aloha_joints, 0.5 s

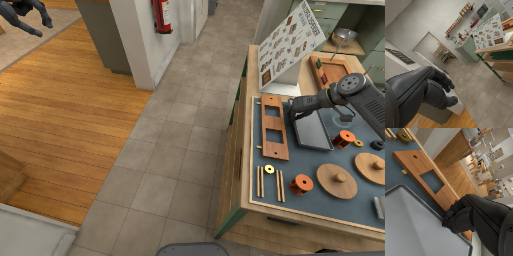R joints 48 58 -45 66 99 -71 -85, 557 -409 50, 18 -11 -98, 25 97 -7, 0, tips 12 33 104, 20 42 105, 5 43 104, -8 34 48, -18 34 44. L joints 114 73 -91 96 102 -52 -9, 573 329 383, 36 -11 -93, -79 50 -36, 16, tips 13 -25 105, 20 -53 105, 5 -54 106, -8 -34 55, -18 -33 50. Torso joints 778. Base. Head -2 52. Camera 129 -4 560, 61 -2 -79, -4 -100 0
[1.990, 1.272, -1.590, 1.674, 1.780, -0.913, -0.152, 0.20, 0.013, -0.025, 0.105, 0.020, -0.053, 0.105, 0.005, -0.054, 0.106, -0.008, -0.034, 0.055, -0.018, -0.033, 0.050, 0.839, 1.011, -0.787, 1.159, 1.729, -1.240, -1.490, 0.00, 0.012, 0.033, 0.104, 0.020, 0.042, 0.105, 0.005, 0.043, 0.104, -0.008, 0.034, 0.048, -0.018, 0.034, 0.044, 0.778, 0.000, 0.000, 0.000, -0.035, 0.911]

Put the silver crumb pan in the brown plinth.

[1.990, 1.274, -1.590, 1.675, 1.780, -0.914, -0.152, 0.21, 0.013, -0.024, 0.105, 0.020, -0.053, 0.105, 0.005, -0.053, 0.106, -0.008, -0.034, 0.055, -0.018, -0.033, 0.050, 1.133, 0.958, -0.994, 1.349, 1.722, -1.292, -1.201, 0.00, 0.021, 0.076, 0.070, 0.012, 0.018, 0.090, 0.003, 0.024, 0.090, -0.009, 0.035, 0.047, -0.018, 0.035, 0.043, 0.778, 0.000, 0.000, 0.000, -0.035, 0.911]
